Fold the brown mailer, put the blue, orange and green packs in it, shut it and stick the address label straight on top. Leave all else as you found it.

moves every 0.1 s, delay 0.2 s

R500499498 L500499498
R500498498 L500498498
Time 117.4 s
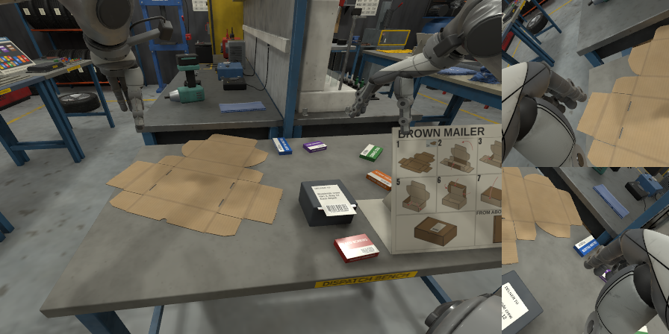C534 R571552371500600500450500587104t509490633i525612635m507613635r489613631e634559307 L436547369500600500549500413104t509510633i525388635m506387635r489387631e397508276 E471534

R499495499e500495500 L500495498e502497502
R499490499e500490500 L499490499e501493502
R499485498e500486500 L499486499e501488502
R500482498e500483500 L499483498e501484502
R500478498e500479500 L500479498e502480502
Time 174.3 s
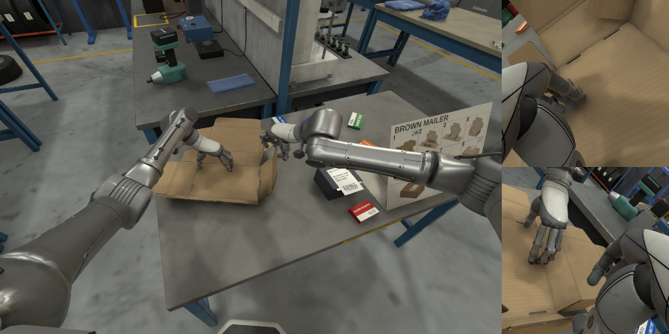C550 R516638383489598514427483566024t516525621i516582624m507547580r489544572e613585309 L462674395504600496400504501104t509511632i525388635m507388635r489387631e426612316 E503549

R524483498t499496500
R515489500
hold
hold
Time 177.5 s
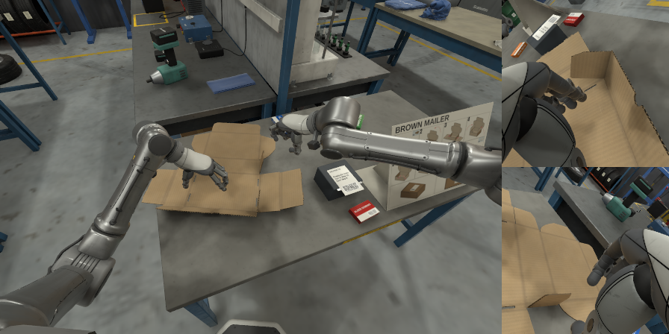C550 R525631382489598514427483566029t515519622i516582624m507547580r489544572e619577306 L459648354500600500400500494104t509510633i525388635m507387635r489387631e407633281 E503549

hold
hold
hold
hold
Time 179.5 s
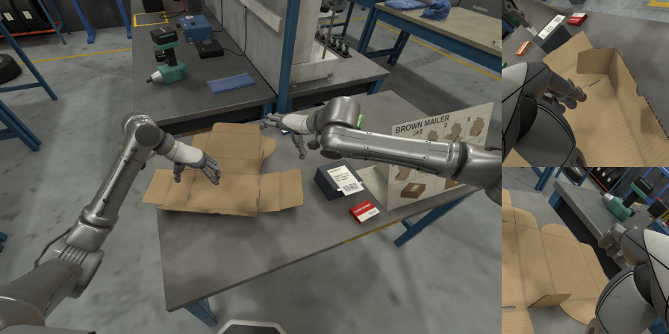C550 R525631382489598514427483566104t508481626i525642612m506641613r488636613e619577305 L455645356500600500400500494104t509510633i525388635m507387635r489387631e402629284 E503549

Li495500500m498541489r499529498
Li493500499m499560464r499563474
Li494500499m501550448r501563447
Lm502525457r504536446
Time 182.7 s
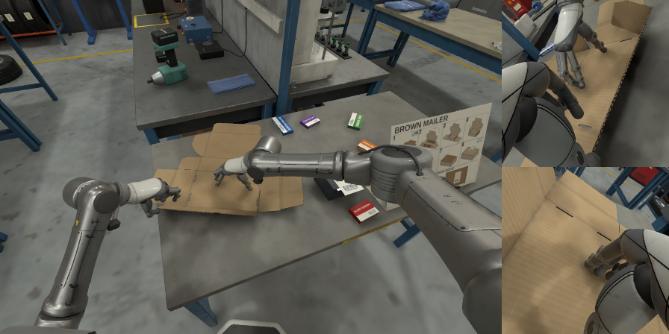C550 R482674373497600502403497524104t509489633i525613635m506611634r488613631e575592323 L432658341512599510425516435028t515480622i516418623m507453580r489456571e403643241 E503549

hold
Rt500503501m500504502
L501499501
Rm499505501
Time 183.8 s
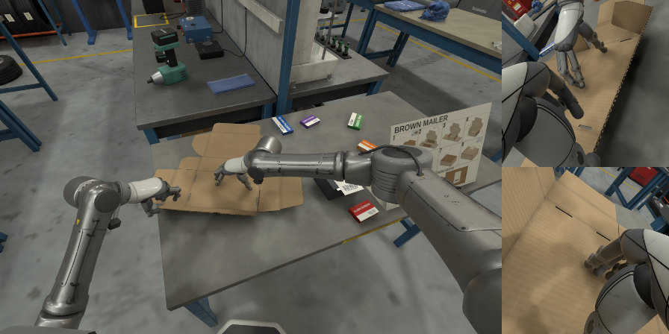C550 R482674373496600502403496525104t509489633i525613635m507611635r488613631e576592323 L432658342512599510425516435028t515480622i516418623m507453580r489456571e403643242 E503549

Rm498507500 L500514520e507502516
L500504530
L501500533
Rt501504501m498507500 L503499533
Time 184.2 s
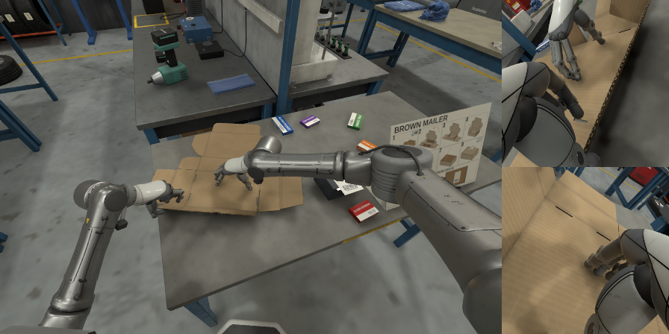C550 R482674374497600502403496524104t509489633i525613635m507612635r488613631e576592323 L432665346512599510425515435028t515480622i516418623m507453580r489456571e404644244 E503549

L506499531
Rm498508500 L512499529501498500500
L518499527501496500500
Rt501505501 L524499521503494498500t500499501
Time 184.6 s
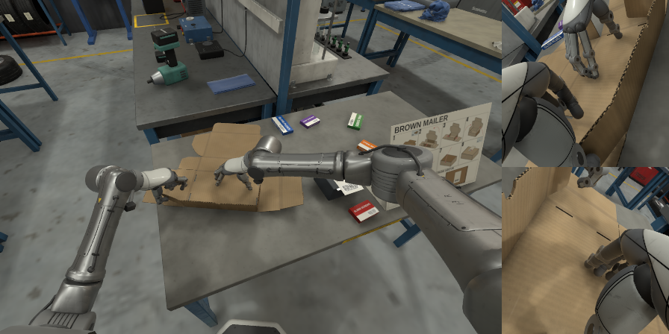C550 R482674373497600502403496524104t509489633i525613635m507612635r488613631e576592323 L433665359512599510425515435029t515481622i516418623m507453580r489456571e405642257 E503549

L527498514505494495500e527508502
Rt501506501 L530497505507494494500
Rt501506502 L531498498507493494500t500498500
Rt501507502 L530499491506494495500e520510479
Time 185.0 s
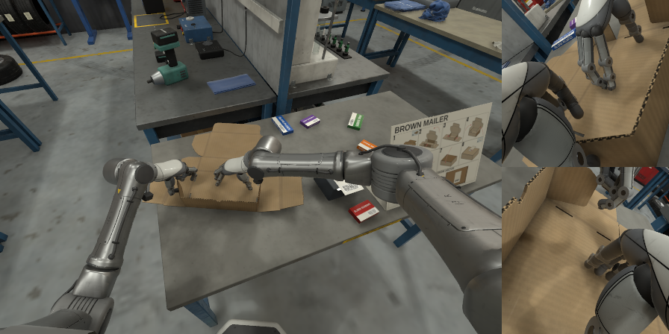C550 R482674373497600502403497525104t509489632i525613635m506614635r488613631e576592322 L442665367514598514430520431029t514481622i516418623m507453580r489456571e413644262 E503549

Rt501508502m499505500 L528499485504497496500e507506478
Rt501506501m499504500 L524500480502499498500e505505478
Rt501505501 L520501476e504504477
Rm499503501 L514501480e500503482
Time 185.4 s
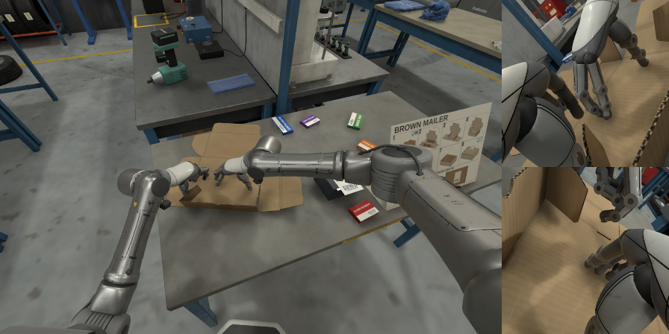C550 R482674373497600502403497525104t509489632i525613635m506615635r488613631e575592323 L454664365520595523437530428028t515480623i516418623m507453580r489456571e420647255 E503549

Rm499503501 L507500490e497501491
Rm499502501 Lt500499499
hold
Rm499502501 Lt500500499
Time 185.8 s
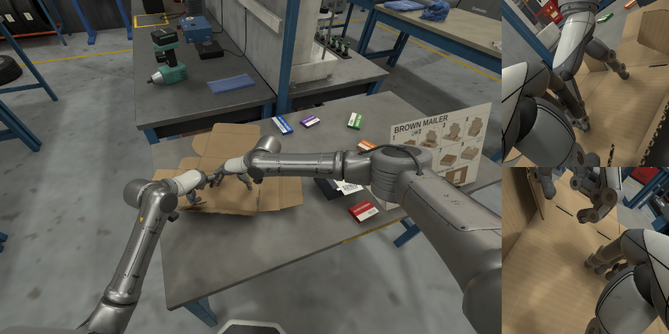C550 R482674373497600502403497524104t509489632i525613635m506615635r488613631e575592323 L460664358520595524438531428028t515480623i516418623m507453580r489456571e421648248 E503549

Rm499501501
L500501500t500501500
L499502500
Rm499500501
hold
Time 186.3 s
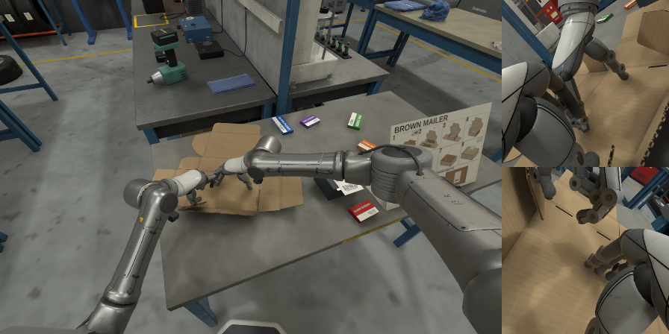C550 R482674373497600502403497525104t509489632i525613635m506614635r488613631e575592323 L460664358520595523438531428027t515479622i516418623m507453580r489456571e421648248 E503549

Lt500502501
Rm500500501
Rm500499501 L499496500499500501500
L496481501495498504500
R502512498 L492466503492498507500
L484462509492500507500
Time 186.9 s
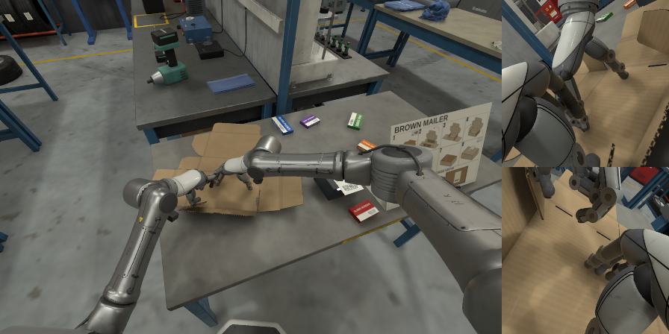C550 R482674373497600502403497525104t509489632i525613635m506614635r488613631e575592323 L459663358519596522438529428028t515480622i516418623m507453580r489456571e421648248 E503549

Rm500498501 L476469516493503506500
L466479524496507503500e471481539
L461487530499510501500t500499500e470479535
L462493535500510500500e473478533
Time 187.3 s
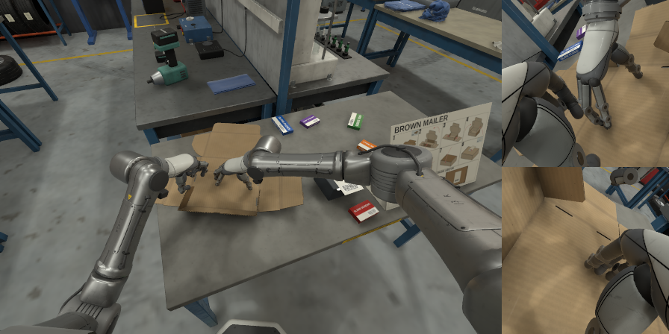C550 R482674373497600502403497525104t509488632i525613635m507614635r488613631e575592323 L452650361511599512435516426029t514481622i516418623m507453580r489456571e414644261 E503549

Rm499497502 L467499538500509500500e479477535
L476506543501507501500e489478536
L482511547502505501500e497479537
L487515549502504501500e503479539
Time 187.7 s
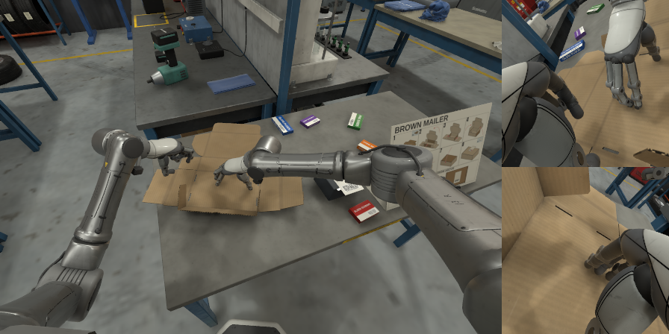C550 R482674373497600502403497525104t509488632i525613635m507614635r488613631e576592322 L437648375512599510425516436028t515480622i516418623m507453580r489456571e404635275 E503549

Rm499497502 L488517550502504500500e506477540
L489518548502504500500e509476541
Rm499496502 L490520544502504501500
L493525533
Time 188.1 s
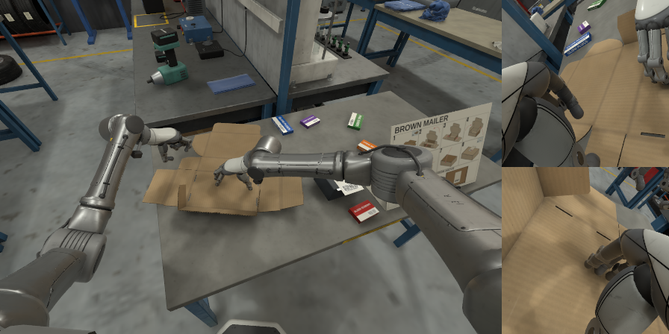C550 R482674373497600502403497525104t509488632i525613635m506614635r488613631e576592322 L430655398513599511420517442028t515480622i516418623m507453580r489456571e404624295 E503549

L496530522502501501500
L499536510
Rm499496502 L501537504
L501531500
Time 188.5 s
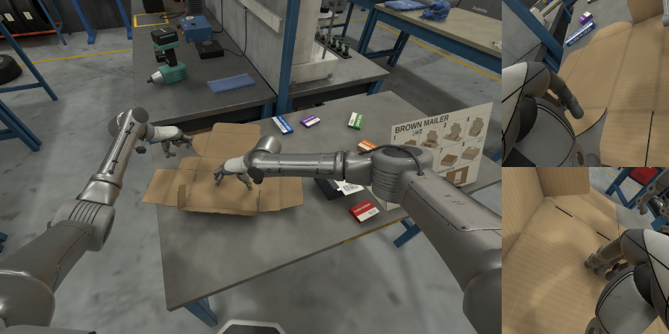C550 R482674373497600502403497525104t509488632i525613635m506613635r488613631e576592322 L428664407514598512419518445028t515480622i516418623m507453580r489456571e407617304 E503549

L502520499
L505510499
L509504499
L512502499
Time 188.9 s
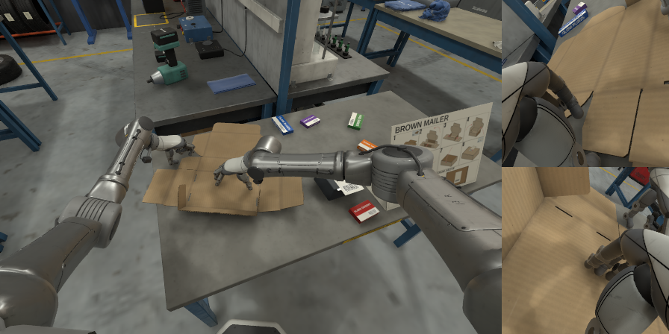C550 R482674373497600502403496525104t509488632i525613635m506613635r488613631e576592322 L428675408513598512419518445028t515480622i516418623m507453580r489456571e411617306 E503549

Rm500495502 L512502499t500501500
hold
L507503497t501495500
Lt501493500
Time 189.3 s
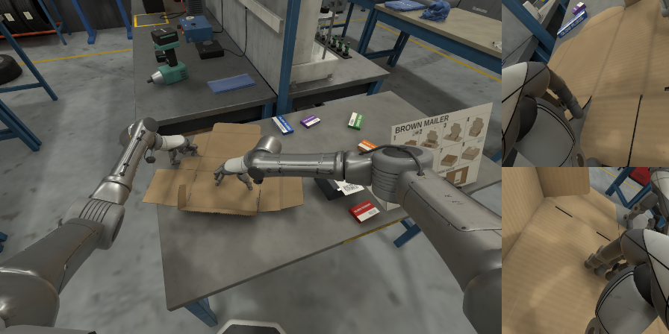C550 R482674373497600502403496525104t508487632i525613635m506613635r488613631e576592322 L431675408512598513418517445033t514485622i516418623m507453580r489456571e412618305 E503549

Rm500496503 Lt501492500
L505502497t502491499
L505499498t502490499
L506495498t502489499
L506490499t502488499
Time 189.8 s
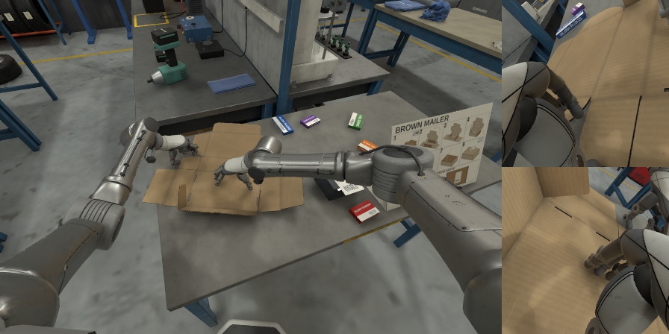C550 R482674373496600502403496525104t508487632i525613635m507613636r488613631e577592322 L431675408512598513418517445034t514486623i516418623m507453580r489456571e412618305 E503549

Rm499496501 L507486498t502486498
L511481498t503486498
L515477498t503485497
L520476498499498500500t503484497
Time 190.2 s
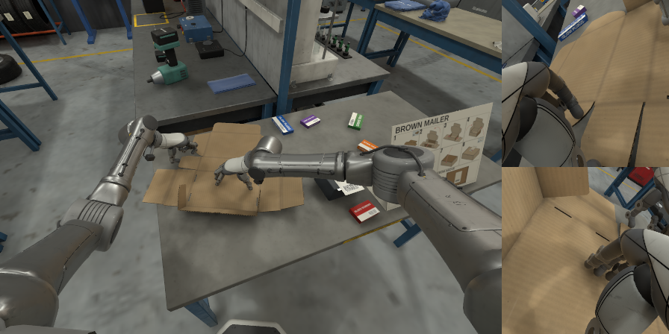C550 R482674373496600502403496525104t508487632i525613635m507613636r488613631e577592322 L432671408512598513418517445034t514486623i516418623m507453580r489456571e411619304 E503549

L519479498500497498500t503484497
L503486499504499493500t503485498
L483495500507501489500
L476510500506502491500t501497500
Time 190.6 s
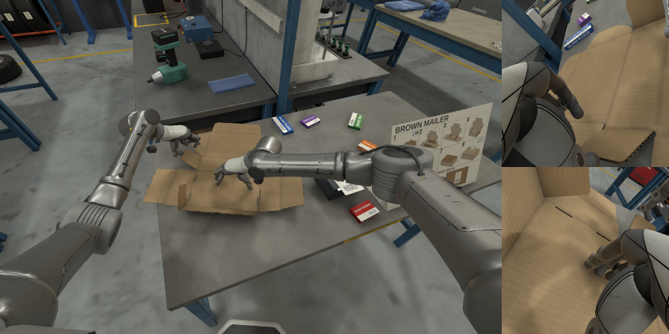C550 R482674373497600502403496524104t508488632i525613635m506613635r488613631e576592322 L436661407512598513419517444026t515477621i516418623m507453580r489456571e411620303 E503549

L482522500503501495500t499506502
L489529501t498510502
Rm500495501 L495527500500500499500t498510502
L506517499
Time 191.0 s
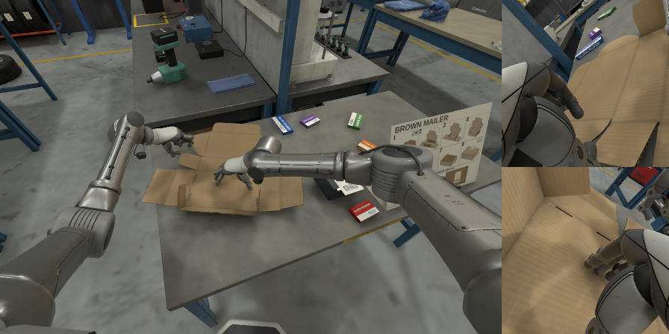C550 R482674373497600502403496524104t509488632i525613635m506613635r488613631e576592322 L430664407523595520421530447018t516470620i516418623m507453580r489456571e408620301 E503549

L516504498
Rm500495502 L519489498500500501500
L518479499499499502500
L519475500497498505500
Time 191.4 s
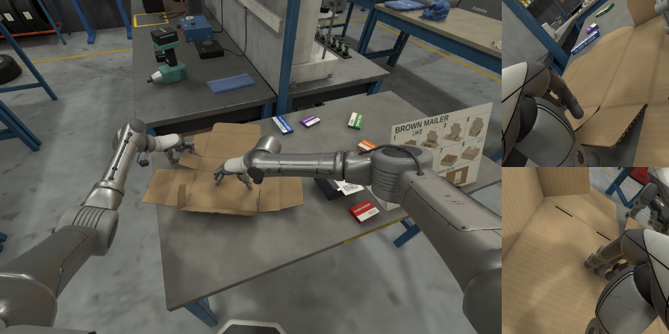C550 R482674373497600502403497525104t508487632i525613635m507613635r488613631e576592322 L431671407524595520421531447028t515480622i516418623m507453580r489456571e410621301 E503549

L523477501495496507500
Rm500495503 L527480501495493507500
L530485501495491506500
L533492499497491504500
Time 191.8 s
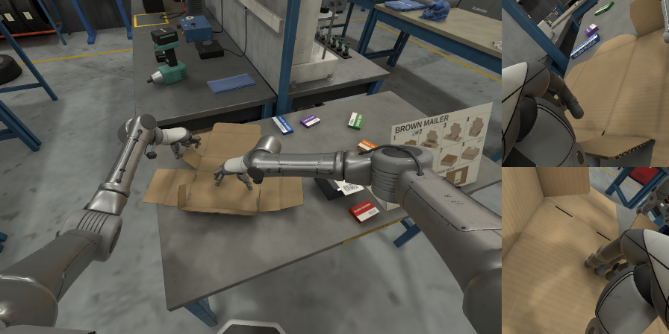C550 R482674373497600502403497525104t508488632i525613635m507613635r488613631e576592322 L440661407516597516421523443029t515481623i516418623m507453580r489456571e412623300 E503549

L533498499499491502500t500500499e525511497
Rm500494502 L532505498500492500500
L530511499500494500500t500499499
L527517498
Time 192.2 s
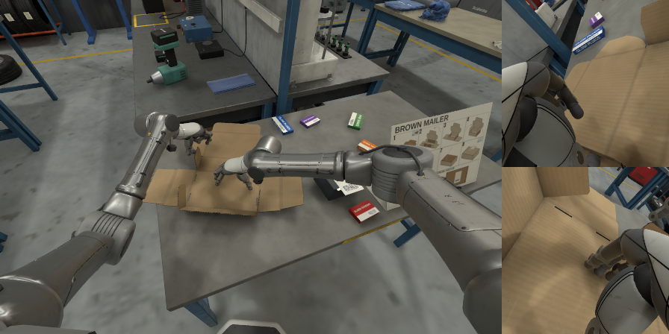C550 R482674373496600502403496525104t509488632i525613635m507613636r488613631e576592322 L451658407510598514428517433029t515481622i516418623m507453580r489456571e418626300 E503549

L524521498
L519526498
L514526499
L507517500
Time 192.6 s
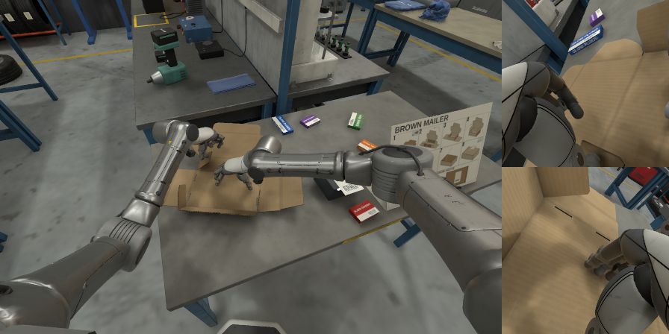C550 R482674373496600502403496525104t509488632i525613635m507613636r488613631e576592322 L462664406509599514431517429029t515480621i516418623m507453580r489456571e426629298 E503549

Lt500499501
Rm500494501
L500500500t500500501
L499496500
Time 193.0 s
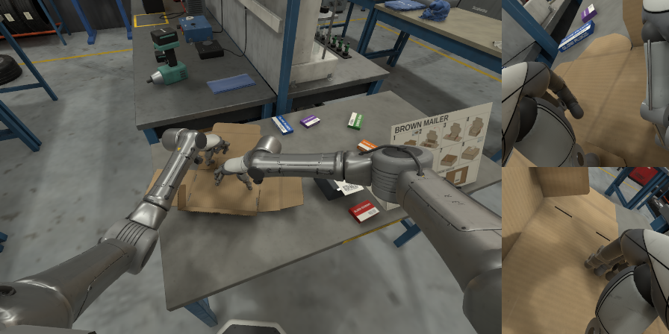C550 R482674373496600502403496525104t509488632i525613635m507613636r488613631e576592322 L465671406509598515431517429028t515480622i516418623m507453580r489456571e429630297 E503549

L492476501
Rm499494502 L485457501
L479449500500500499500
L474455496501501499500
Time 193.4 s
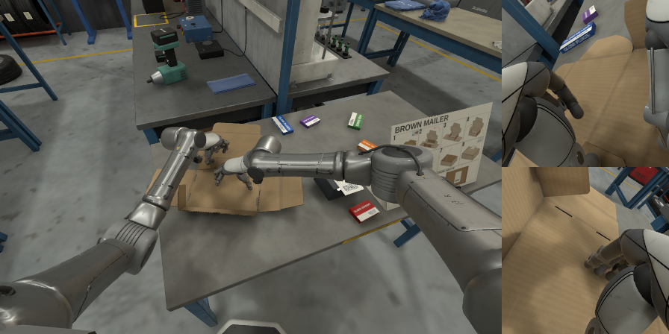C550 R482674373497600502403497525104t509488632i525613635m507613635r488613631e575592322 L464668406509598515431517429028t515480622i516418623m507453580r489456571e428630297 E503549

Rm500493502 L465471488502503497500e475498494
L456486480502505496500e470503484
L449497475503507495500
L446501473504507495500
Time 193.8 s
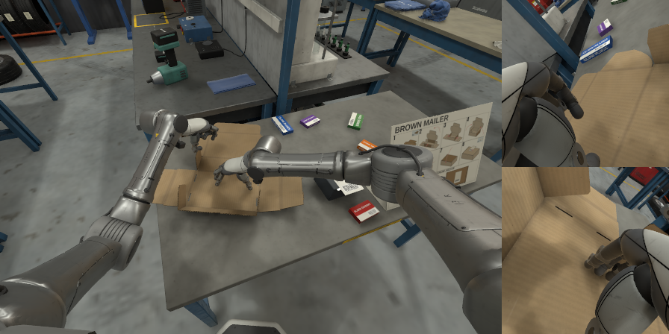C550 R482674373497600502403497525104t509488632i525613635m506613635r488613631e575592322 L454650404511598517431520431028t515480622i516418623m507453580r489456571e419628297 E503549

L445503472504507494500
L446503472503507494500
L448504473503507495500e470497477
L450509473503507495500e475497479
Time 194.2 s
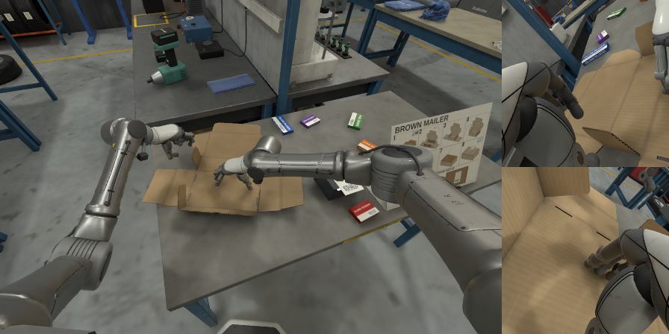C550 R482674373497600502403497525104t508488632i525613635m507613635r488613631e576592322 L434649393519596521426529439028t515480622i516418623m507453580r489456571e405630286 E503549

L456518474502505496500
L462527476501504497500
Rm499493503 L470538479
L477543482
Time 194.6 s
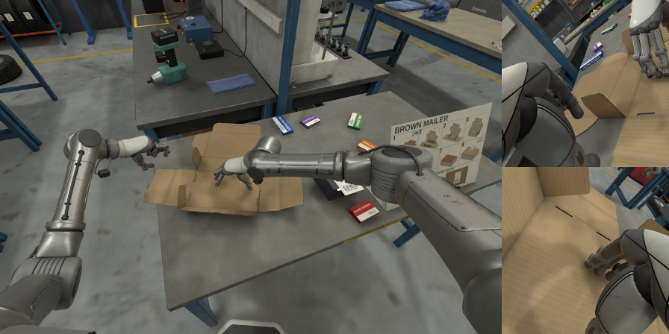C550 R482674373497600502403497525104t508488632i525613635m507613635r488613631e576592322 L414653383527593524423536447028t515480622i516418623m507453580r489456571e394630276 E503549

L487540489
L495532495
Rm500493502 L500523500
L502517500
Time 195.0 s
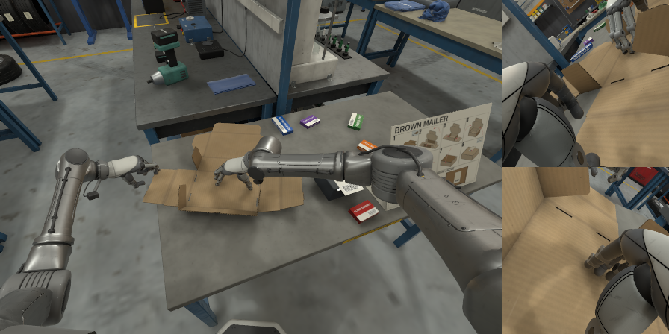C550 R482674373496600502403496524104t508488632i525613635m506613636r488613631e576592322 L404671375530592524423538449028t515480622i516418623m507453580r489456571e393631271 E503549

L505509500
L507503499
L509500500
L509500500
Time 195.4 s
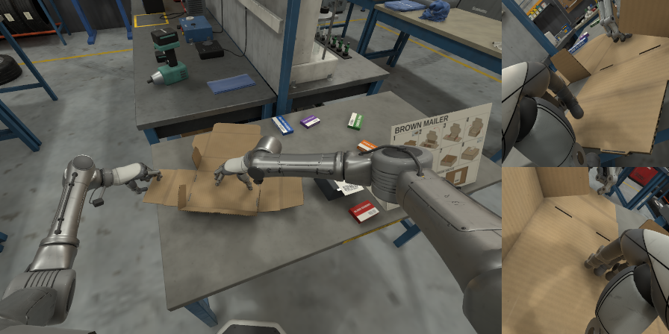C550 R482674373496600502403496525104t508487632i525613635m506613636r488613631e576592322 L405677375529593523423538449028t515480622i516418623m507453580r489456571e394632271 E503549

L510500500
L509499499
hold
L502500500
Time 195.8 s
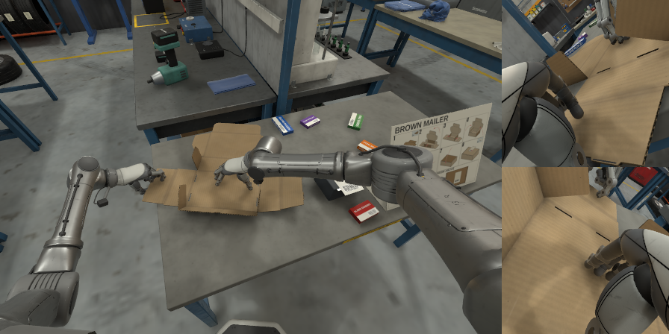C550 R482674373496600502403496525104t508487632i525613635m507613636r488613631e576592322 L408677375529593523423537449029t515481623i516418623m507453580r489456571e395633270 E503549

hold
Rm500493501
hold
hold
hold
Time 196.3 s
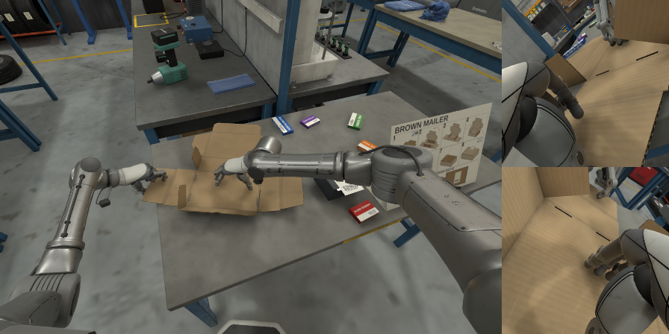C550 R482674373497600502403496525104t508487632i525613635m507613635r488613631e576592322 L410677375529593523423537449028t515480623i516418623m507453580r489456571e396634270 E503549

L502499500
hold
hold
Rm499493502
L501495500t500500499
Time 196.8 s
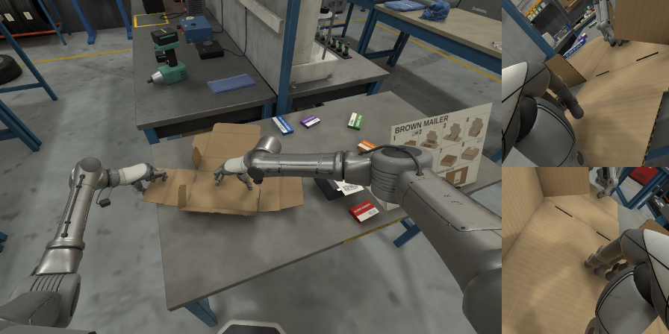C550 R482674373497600502403497525104t508487632i525613635m507613635r488613631e576592322 L410677375529593523423537449028t515480623i516418623m507453580r489456571e396634270 E503549

L501490500
Rm500493503 L500488500
L500488500
L501487500
L502486500
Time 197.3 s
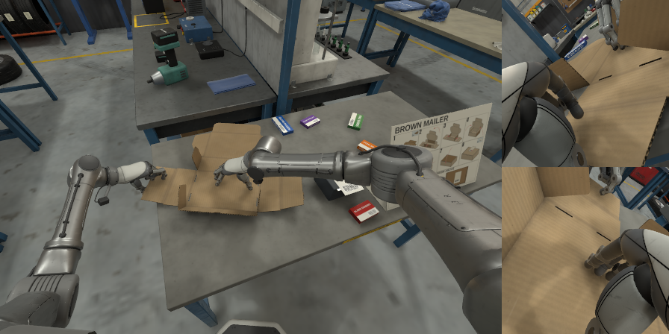C550 R482674373497600502403497524104t508487632i525613635m506613635r488613631e576592322 L410674375529593523423537448029t515480622i516418623m507453580r489456571e395633269 E503549

L502485500
L503482500500501500500t500499500
L509473500499505503500
L517464499497510506500e493490515
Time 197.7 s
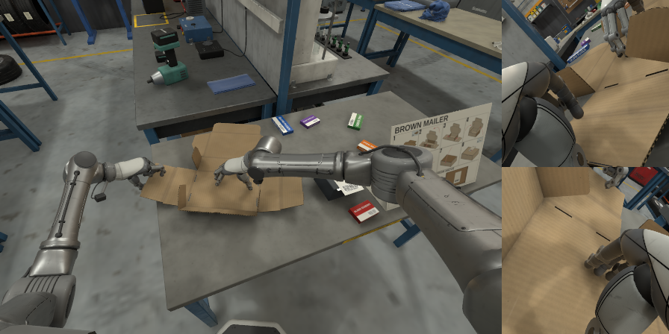C550 R482674373496600502403496525104t508487632i525613635m507613636r488613631e576592322 L410668375529593523423537448029t515481622i516418623m507453580r489456571e394633269 E503549

L524459498496513508500e493487521
L528460498495514508500t500499500
L533464497495515508500
L537467496496515508500
